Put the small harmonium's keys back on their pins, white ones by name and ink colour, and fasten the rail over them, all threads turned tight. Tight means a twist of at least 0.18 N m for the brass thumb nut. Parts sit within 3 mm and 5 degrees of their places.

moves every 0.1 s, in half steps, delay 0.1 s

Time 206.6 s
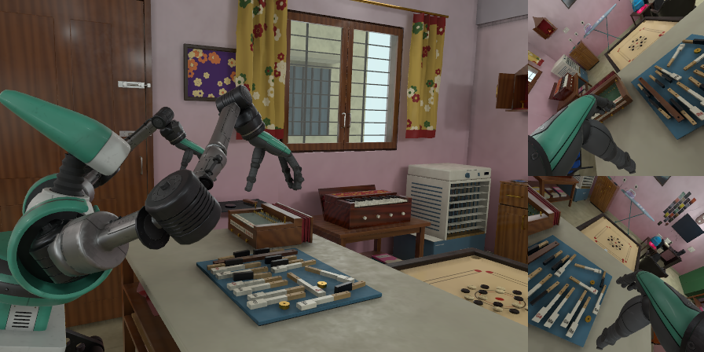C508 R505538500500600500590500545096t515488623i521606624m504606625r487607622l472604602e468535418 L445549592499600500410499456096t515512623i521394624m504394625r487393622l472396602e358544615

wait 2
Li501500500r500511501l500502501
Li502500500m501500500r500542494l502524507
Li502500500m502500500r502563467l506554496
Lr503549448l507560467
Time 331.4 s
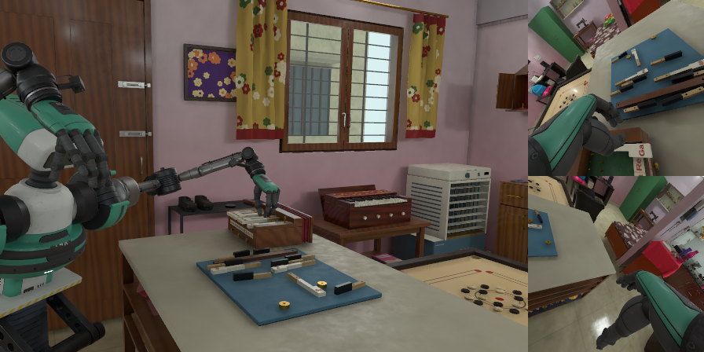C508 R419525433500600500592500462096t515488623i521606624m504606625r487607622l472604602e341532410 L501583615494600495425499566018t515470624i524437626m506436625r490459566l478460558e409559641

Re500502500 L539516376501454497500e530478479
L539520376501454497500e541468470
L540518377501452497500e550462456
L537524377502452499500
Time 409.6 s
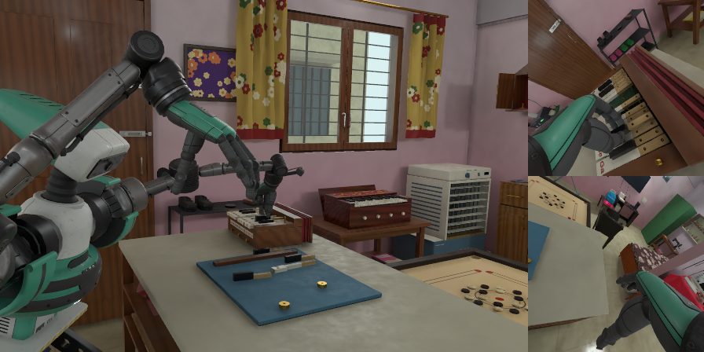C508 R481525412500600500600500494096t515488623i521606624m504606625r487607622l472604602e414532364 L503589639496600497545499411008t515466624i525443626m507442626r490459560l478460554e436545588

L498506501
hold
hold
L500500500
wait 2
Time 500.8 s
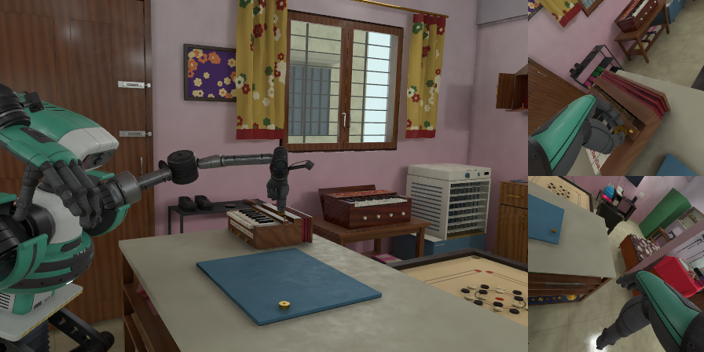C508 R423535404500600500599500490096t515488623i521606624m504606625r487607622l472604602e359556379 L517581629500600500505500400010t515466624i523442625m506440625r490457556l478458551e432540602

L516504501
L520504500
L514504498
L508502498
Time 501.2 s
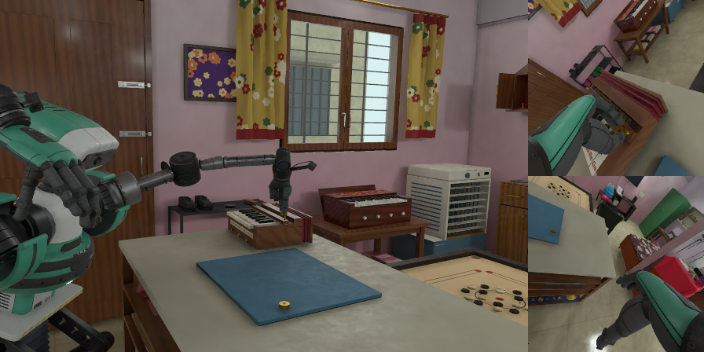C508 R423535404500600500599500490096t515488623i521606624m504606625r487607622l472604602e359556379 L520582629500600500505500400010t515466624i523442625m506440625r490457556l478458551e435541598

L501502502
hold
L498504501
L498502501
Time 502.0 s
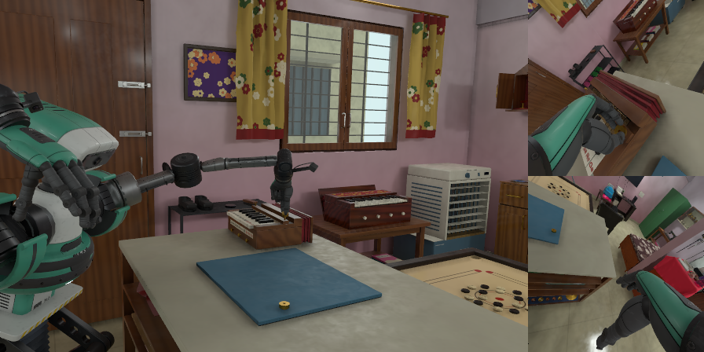C508 R423535404500600500599500490096t515488623i521606624m504606625r487607622l472604602e359556379 L520583629501600500505500400010t515467624i523442625m506440625r490457556l478458551e436542598

L501508502t501490497i500504499m500503499
Lm500504499
L501510502
Lt501490497
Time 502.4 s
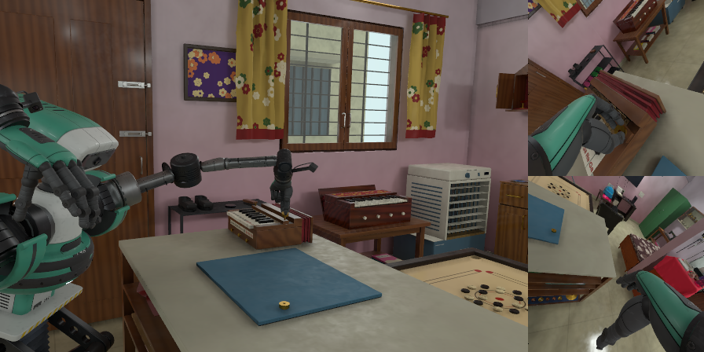C508 R423535404500600500599500490096t515488623i521606624m504606625r487607622l472604602e359556379 L520583629501600500505500400010t515466624i524443625m506441625r490457556l478458551e436542598

Li499504499
hold
hold
hold
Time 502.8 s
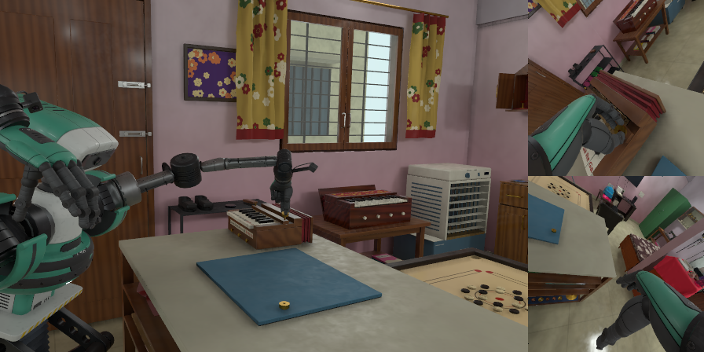C508 R423535404500600500599500490096t515488623i521606624m504606625r487607622l472604602e359556379 L520583629501600500505500400010t515466624i524443625m506440625r490457556l478458551e436542598

hold
hold
L499506503
L497502504
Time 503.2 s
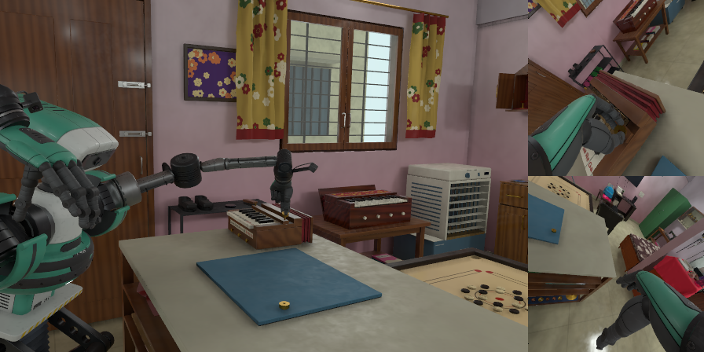C508 R423535404500600500599500490096t515488623i521606624m504606625r487607622l472604602e359556379 L520583629501600500505500400009t515467624i524443625m506441625r490457556l478458551e436542597

hold
L497504504
hold
L500504504
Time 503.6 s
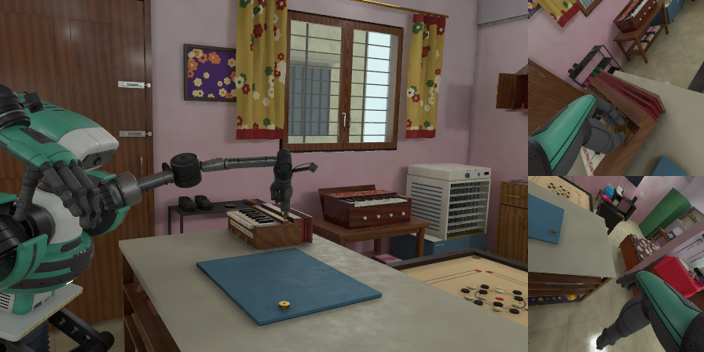C508 R423535404500600500599500490096t515488623i521606624m504606625r487607622l472604602e359556379 L520583629501600500505500400009t515467624i524443625m506441625r490457556l478458551e436542598

L502504504
L501504502
L500504500
L499504498
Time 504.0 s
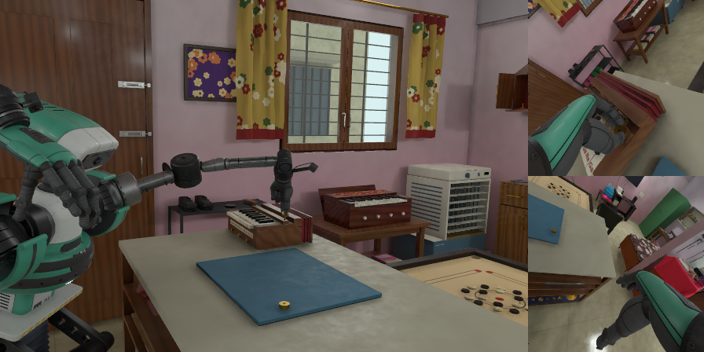C508 R423535404500600500599500490096t515488623i521606624m504606625r487607622l472604602e359556379 L520583629501600500505500400009t515467624i524443625m506441625r490457556l478458551e436542597

L497504499
L496504502
hold
L497504504
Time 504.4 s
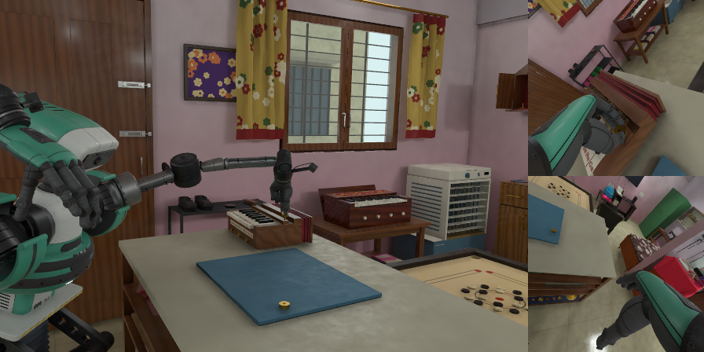C508 R423535404500600500599500490096t515488623i521606624m504606625r487607622l472604602e359556379 L520583629501600500505500400009t515467624i524443625m506441625r490457556l478458551e436542598

L498504505
hold
L500506504
L501506502
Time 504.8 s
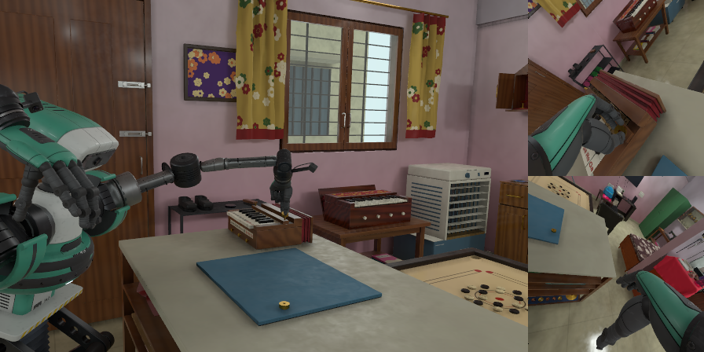C508 R423535404500600500599500490096t515488623i521606624m504606625r487607622l472604602e359556379 L520583629501600500504500400009t515467624i524443625m506441625r490457556l478458551e435542598

hold
L499508503
hold
hold
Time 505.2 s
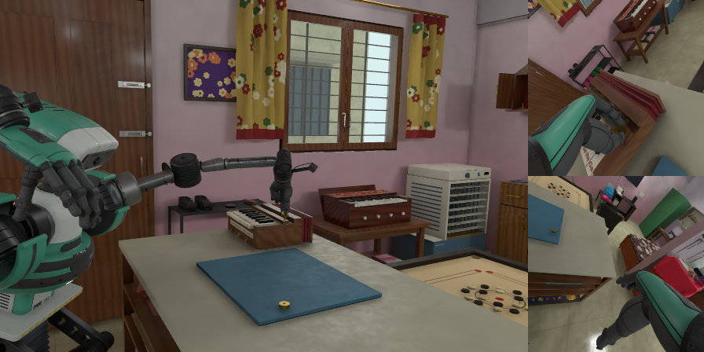C508 R423535404500600500599500490096t515488623i521606624m504606625r487607622l472604602e359556379 L520583629501600500505500400009t515467624i524443625m506441625r490457556l478458551e436542598

hold
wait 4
L500506504
L501504506
hold
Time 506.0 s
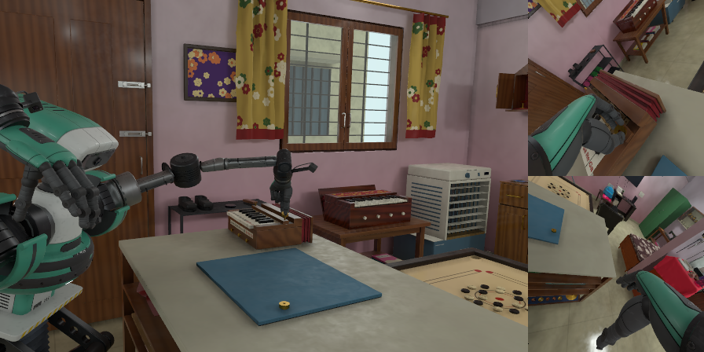C508 R423535404500600500599500490096t515488623i521606624m504606625r487607622l472604602e359556379 L520583629501600500505500400009t515467624i524443625m506441625r490457556l478458551e436542598

hold
hold
hold
hold
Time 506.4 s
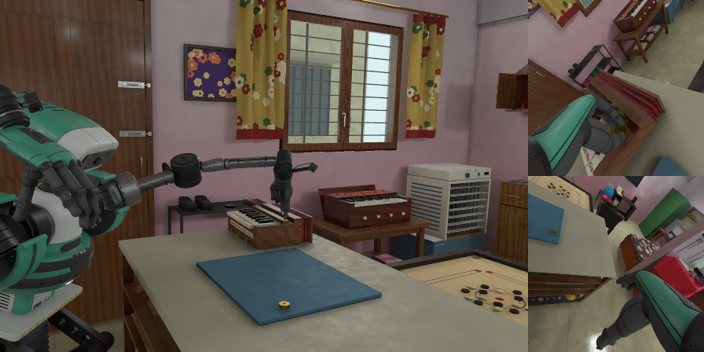C508 R423535404500600500599500490096t515488623i521606624m504606625r487607622l472604602e359556379 L520583629501600500504500400009t515467624i524443625m506442625r490457556l478458551e436542598

hold
L497504504
hold
hold
L499504503
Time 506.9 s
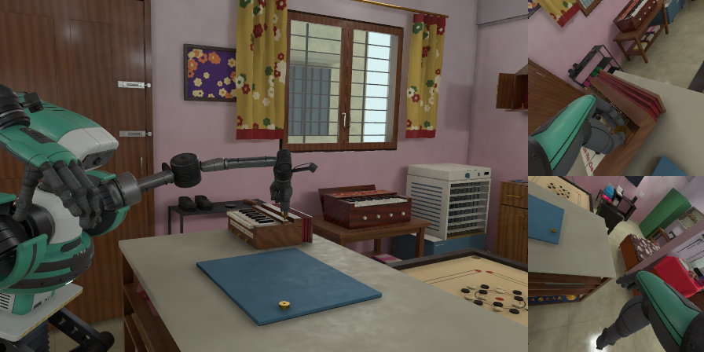C508 R423535404500600500599500490096t515488623i521606624m504606625r487607622l472604602e359556379 L520583629501600500504500400009t515467624i524443625m506441625r490457556l478458551e436542598

L501504502
hold
L501504502
hold
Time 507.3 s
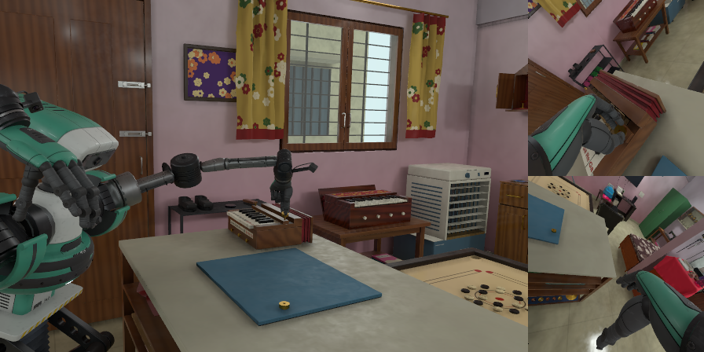C508 R423535404500600500599500490096t515488623i521606624m504606625r487607622l472604602e359556379 L520583629501600500505500400009t515467624i524443625m506441625r490457556l478458551e436542598

hold
L501504502
L504504503
hold
hold
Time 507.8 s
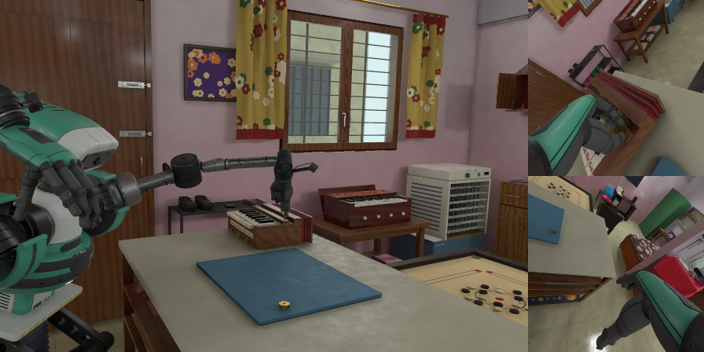C508 R423535404500600500599500490096t515488623i521606624m504606625r487607622l472604602e359556379 L521583629500600500505500400009t514467624i524443625m506442625r490457556l478458551e436542597

L502504504
hold
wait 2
L500504504
hold
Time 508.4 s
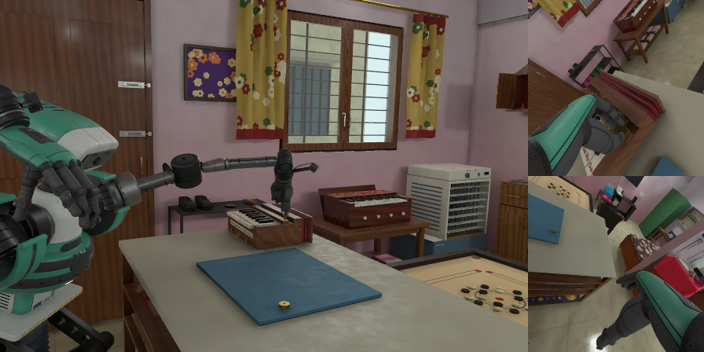C508 R423535404500600500599500490096t515488623i521606624m504606625r487607622l472604602e359556379 L521583629500600500505500400009t514467624i524443625m506442625r490457556l478458551e436543597

L501506506
hold
hold
hold
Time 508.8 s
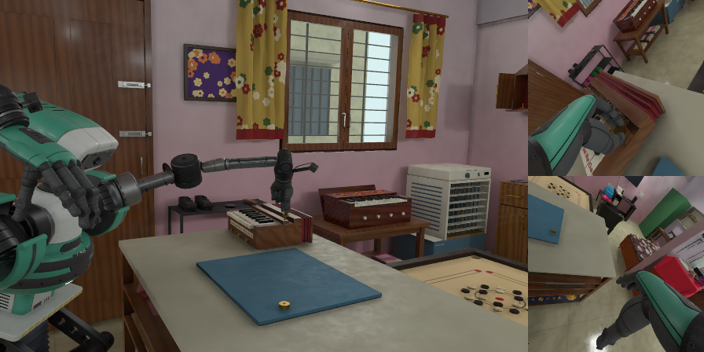C508 R423535404500600500599500490096t515488623i521606624m504606625r487607622l472604602e359556379 L521583629501600500505500400009t514467624i524444625m506442624r490457556l478458551e436543597

L500504504
L498504505
hold
L496506506
hold
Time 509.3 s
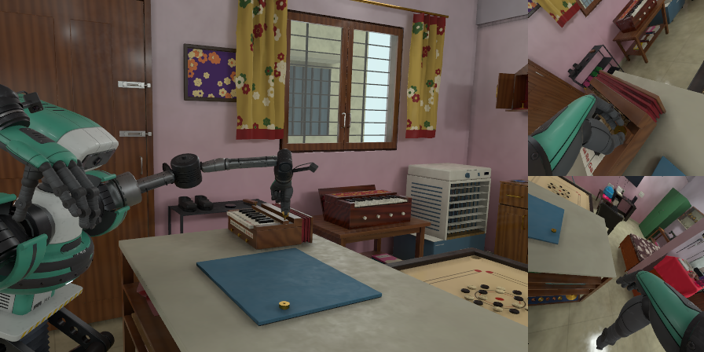C508 R423535404500600500599500490096t515488623i521606624m504606625r487607622l472604602e359556379 L521583629501600500504500400009t514467624i524444625m506442624r490457556l478458551e436542598

hold
L498506505501498502500
hold
hold
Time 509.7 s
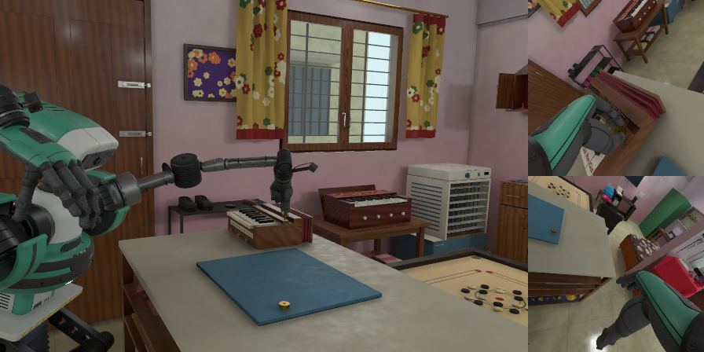C508 R423535404500600500599500490096t515488623i521606624m504606625r487607622l472604602e359556379 L520583629500600500505500400009t515467624i524444625m506442625r490457556l478458551e436543597

Lt501488497i499504499m500504499
hold
L497506504
L497506504
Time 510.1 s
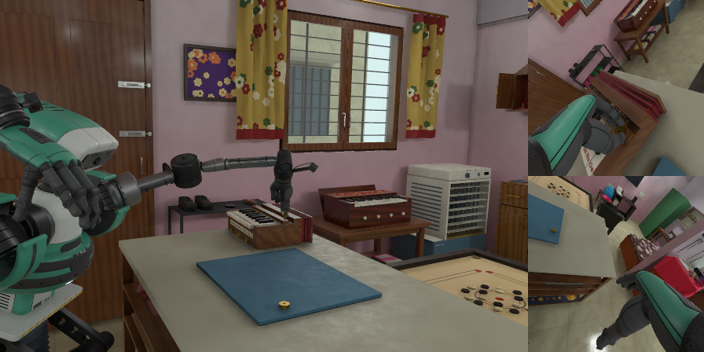C508 R423535404500600500599500490096t515488623i521606624m504606625r487607622l472604602e359556379 L520583629500600500505500400009t515468624i524444625m506442625r490457556l478458551e436543597

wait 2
L497506504
hold
L496506502
hold
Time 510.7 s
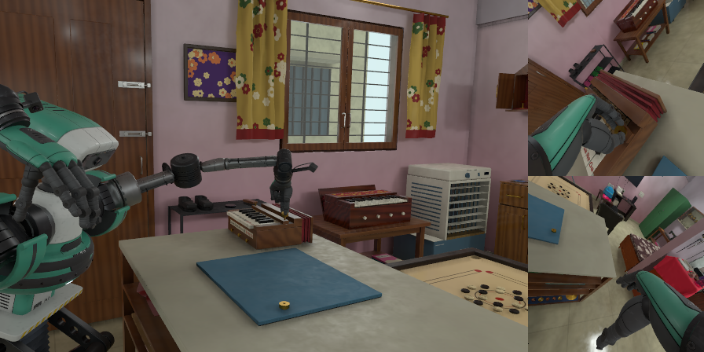C508 R423535404500600500599500490096t515488623i521606624m504606625r487607622l472604602e359556379 L520583629500600500505500400009t515467624i524444625m506442625r490457556l478458551e436542598

hold
hold
L498506501
L500506500
hold
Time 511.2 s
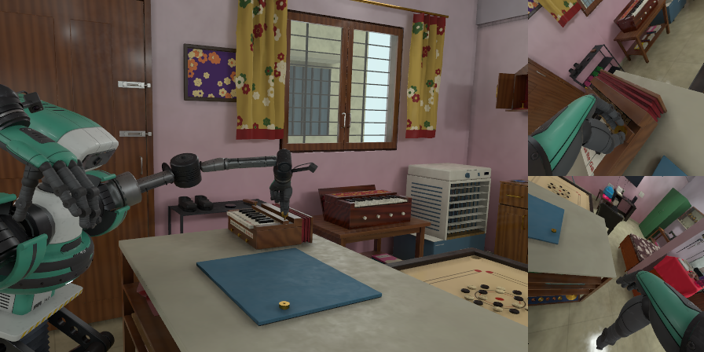C508 R423535404500600500599500490096t515488623i521606624m504606625r487607622l472604602e359556379 L520583629500600500505500400009t515467624i524444625m506442625r490457556l478458551e436542598

L500506500
L500506500
hold
hold
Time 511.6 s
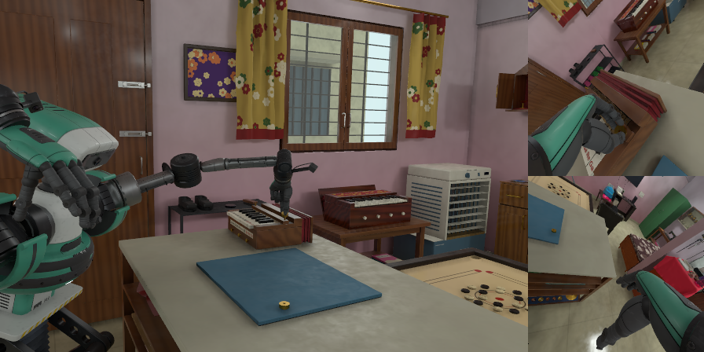C508 R423535404500600500599500490096t515488623i521606624m504606625r487607622l472604602e359556379 L520583629500600500505500400009t515467624i524443625m506442625r490457556l478458551e436542598

hold
L502506499
hold
L503504501
Lt501490497m500503498
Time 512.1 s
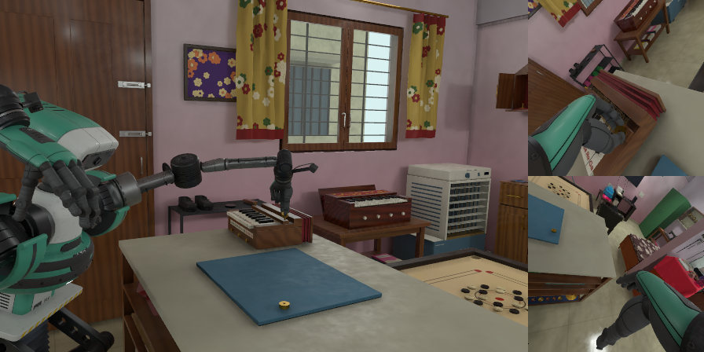C508 R423535404500600500599500490096t515488623i521606624m504606625r487607622l472604602e359556379 L520584628500600500505500400009t515467624i524443625m506442625r490457556l478458551e436543597

L501498502t501491498i499503499m500502499
Lt502490497
Lt502489496i499504498m500503498
Lt502488496m500504498
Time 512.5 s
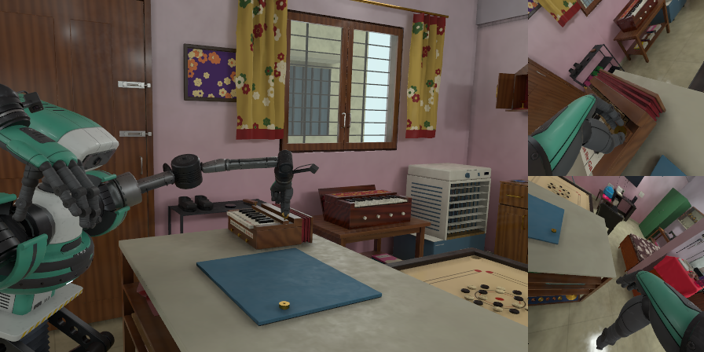C508 R423535404500600500599500490096t515488623i521606624m504606625r487607622l472604602e359556379 L521584628500600500505500400009t514467625i523444625m506442625r490457556l478458551e436543597

L500502500
L500504500
L500506500
Lt501491498i500503500m500502499
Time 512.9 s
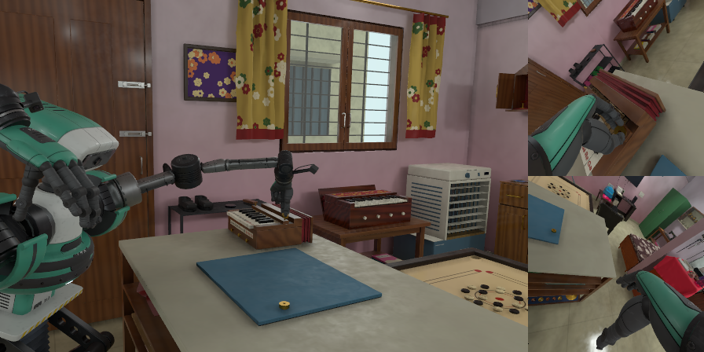C508 R423535404500600500599500490096t515488623i521606624m504606625r487607622l472604602e359556379 L521584628500600500505500400009t514467624i523444625m506442625r490457556l478458551e436543597

L501506502
Lt502490497i499504499m500503499
Lt502488497
Lt502488496i499504498
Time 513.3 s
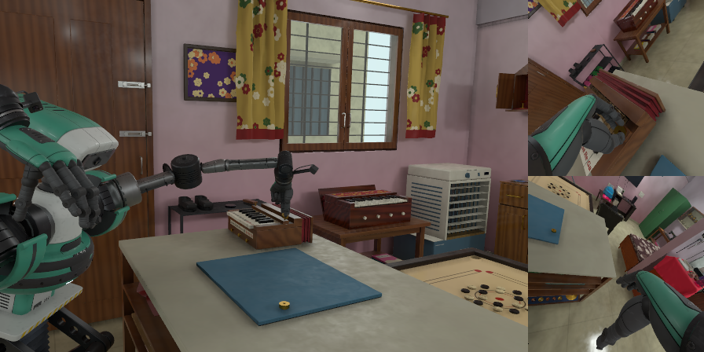C508 R423535404500600500599500490096t515488623i521606624m504606625r487607622l472604602e359556379 L521584628500600500505500400009t514467624i524444625m506442624r490457556l478458551e436543597

hold
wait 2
L501504502t502490497i499503499m500502499
L501502502t502492498
L499502503t501493499i500502500m500501500r500500501l500501501
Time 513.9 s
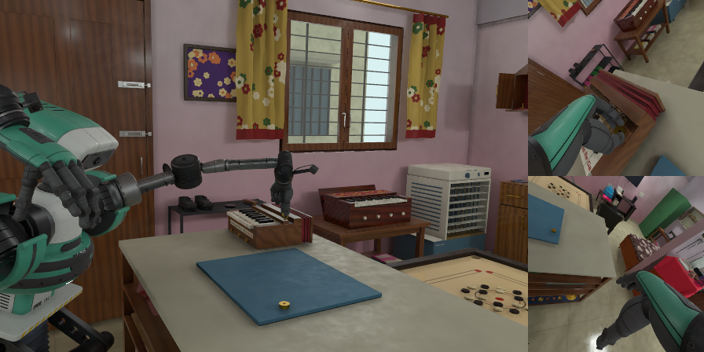C508 R423535404500600500599500490096t515488623i521606624m504606625r487607622l472604602e359556379 L521585628500600500505500400009t514467624i523444625m506442624r490457556l478458551e436543597

Lt501494499r500500502l501501502
L500504504t501495498i500502499m499500500r500501503
L500506504t501495499l501501502
L499508503t501495499i499500500r500501502l500501502
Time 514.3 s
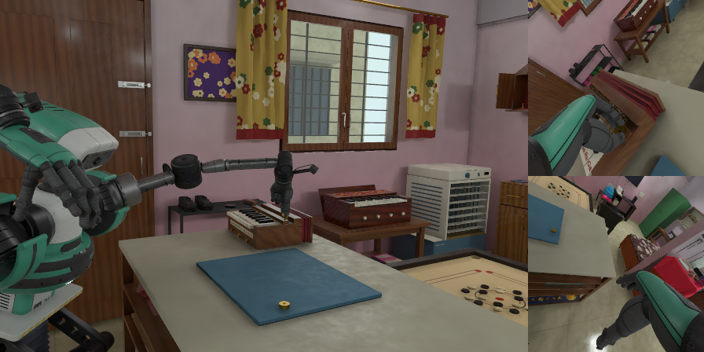C508 R423535404500600500599500490096t515488623i521606624m504606625r487607622l472604602e359556379 L520584629500600500505500400010t514468625i524444625m506441625r490458558l478459552e436543597

L499508503t501495499
L500510504t501496499m501500500r500500502l500500502
L500512504
Ll501500501
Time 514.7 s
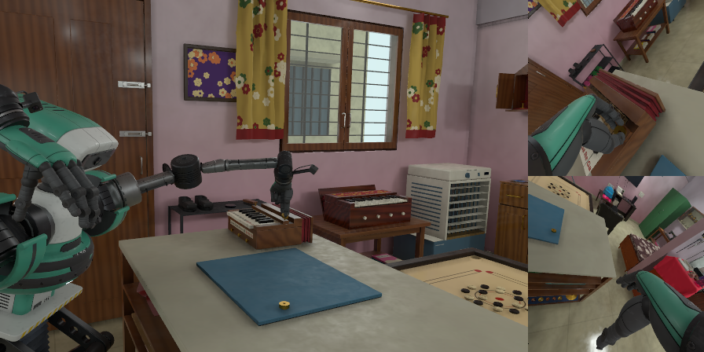C508 R423535404500600500599500490096t515488623i521606624m504606625r487607622l472604602e359556379 L520585629500600500505500400010t514468624i523443625m506441624r490459560l478460554e436543598

hold
Lt500497499l501500501
Lr500501501
hold
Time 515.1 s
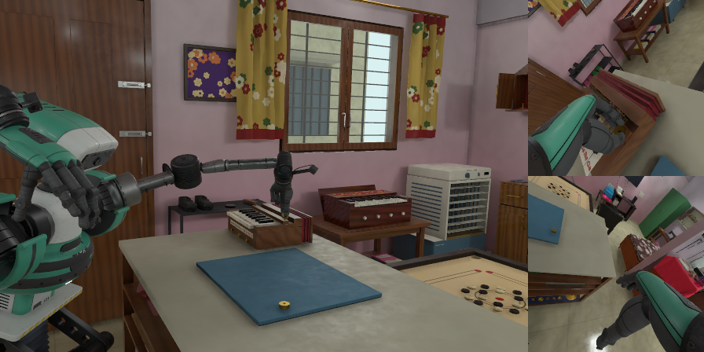C508 R423535404500600500599500490096t515488623i521606624m504606625r487607622l472604602e359556379 L520585629500600500505500400010t514468624i523443625m507441624r490459561l479460556e436543598

Li500501499
hold
hold
L499504503t501492499i500503500m500502500
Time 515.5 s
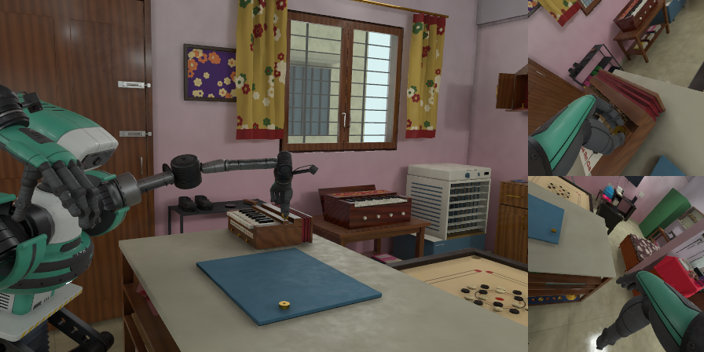C508 R423535404500600500599500490096t515488623i521606624m504606625r487607622l472604602e359556379 L520585629500600500505500400011t514468624i523443625m507441624r490459562l479460556e436543598

L501500502i500503499m500502499r500500499
L501500502t500498500i500501500m500501500r500500499
L498500501t500501500i500499500m500499500r500500501
L498500501t500502499i500498500m500498500r500500501
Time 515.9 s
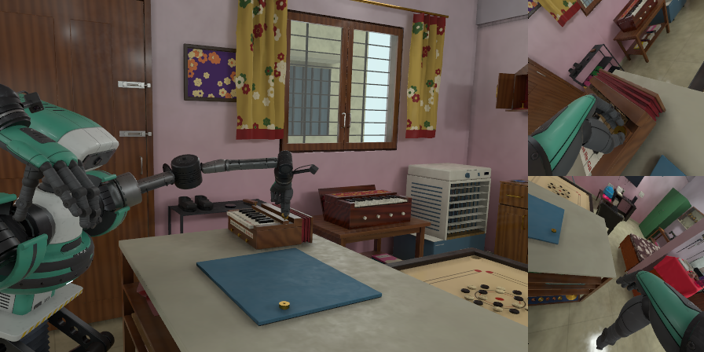C508 R423535404500600500599500490096t515488623i521606624m504606625r487607622l472604602e359556379 L520584629500600500505500400011t514468625i524443625m507441625r490459562l479460556e436543598

Lt500503500i500497500m500498500
L500498500t500503500i500497500m500497500
L500496500t500507500i500492500m500494500
L500490500t501510500i500490500m500492500r500500502l500500502
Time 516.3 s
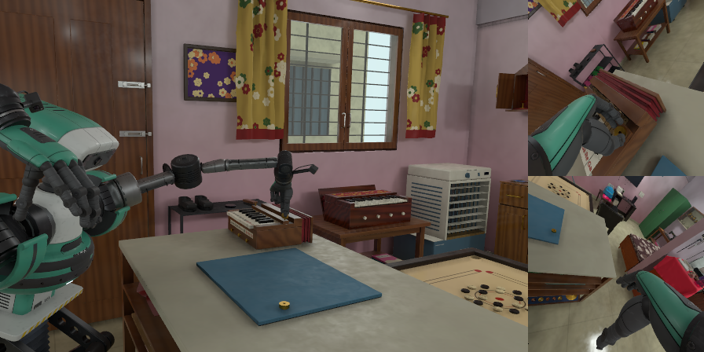C508 R423535404500600500599500490096t515488623i521606624m504606625r487607622l472604602e359556379 L520584629500600500505500400017t514471624i524440625m507438625r490459563l479460556e436543598

L500486500t501505500m500493500
L500484500r500500502
L499488498i500498500r500500502l500501501
L499492498
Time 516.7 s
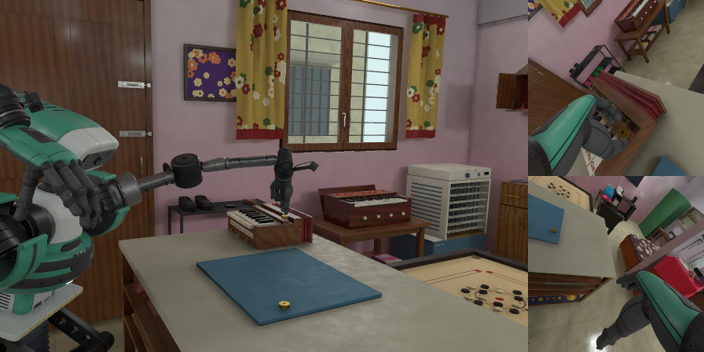C508 R423535404500600500599500490096t515488623i521606624m504606625r487607622l472604602e359556379 L520582629500600500505500400032t515477624i524431625m507430625r490460565l479460558e436542597

Ll500501501
hold
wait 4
Re500500500 L498494481500504500500e490486507
L496488460500512500500
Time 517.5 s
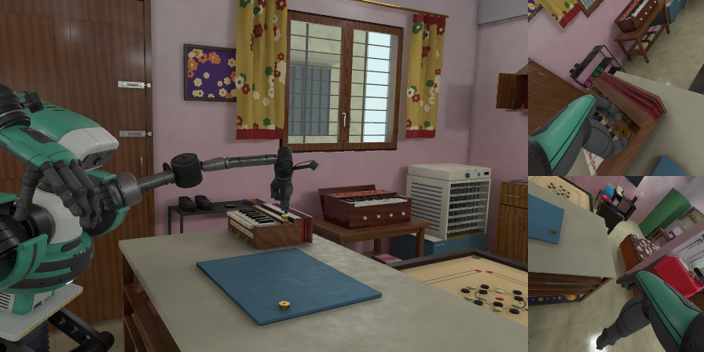C508 R423535404500600500599500490096t515488623i521606624m504606625r487607622l472604602e359556379 L520581628500600500505500400032t515477624i524430625m507430625r490460566l478461559e437542596

L496488431500520500500
L495492410500526500500
L494500388500530500500
L493508377500534500500e487482506
